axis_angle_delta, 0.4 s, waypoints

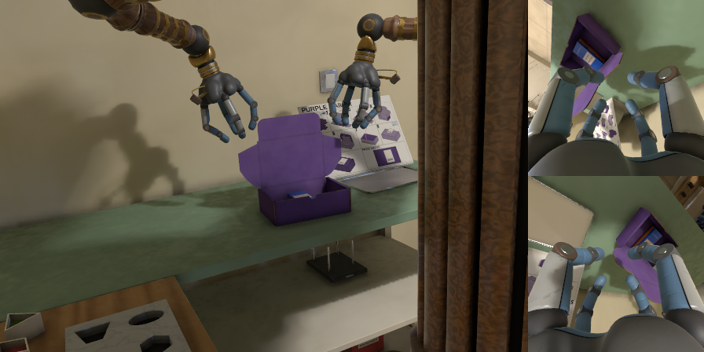R 723 -125 1093, 0 28 -96, 11 96 27, 64, tips 0 -42 179, 42 0 179, 0 42 179, -42 0 179. L 757 227 1103, -1 -34 -94, 2 94 -34, 65, tips 0 42 179, 42 0 179, 0 -42 179, -42 0 178. Base. Camera -524 498 1299, 94 -25 -25, -28 -96 -9

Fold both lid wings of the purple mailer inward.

right position: 3.8 1.9 1.5; rotation: 0.34 -0.22 0.91 12.2; gripper: 6.4; thumb: 0.0 -0.1 0.0; index: 0.0 0.0 0.0; middle: 0.0 0.0 0.0; ring: 0.0 0.0 0.0
left position: 0.0 -1.7 -0.4; rotation: 0.02 0.21 0.98 2.0; gripper: 6.5; thumb: 0.0 -0.1 0.1; index: 0.0 0.0 0.0; middle: 0.0 0.0 0.0; ring: 0.0 0.0 0.0
base: 0.0 0.0 0.0
